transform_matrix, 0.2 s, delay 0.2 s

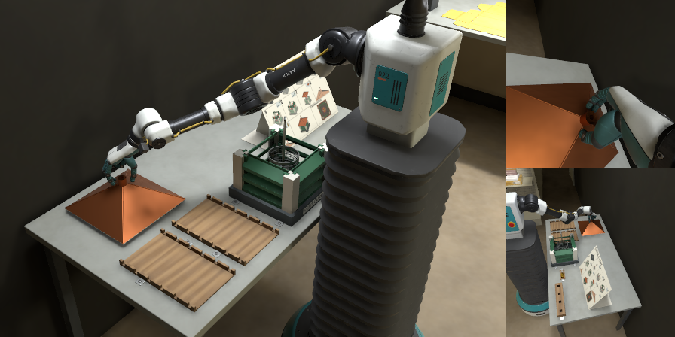R 392 -719 111, 0 0 -100, 71 -70 0, 44, tips 14 17 124, 24 76 125, 7 76 125, -10 41 66, -21 39 59. Base. Camera 1314 514 1222, -65 -49 -58, -61 79 1
matrix: 0.701 0.713 0.001 0.392 0.713 -0.701 0.002 -0.719 0.002 -0.001 -1.000 0.111; gripper: 0.044; thumb: 0.014 0.017 0.124; index: 0.024 0.076 0.125; middle: 0.007 0.076 0.125; ring: -0.010 0.041 0.066; little: -0.021 0.039 0.059
base: 0.000 0.000 0.000

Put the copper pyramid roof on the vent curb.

matrix: 0.701 0.714 0.001 0.392 0.714 -0.701 0.000 -0.719 0.001 0.001 -1.000 0.107; thumb: 0.015 0.017 0.124; ring: -0.010 0.040 0.066; little: -0.022 0.039 0.060
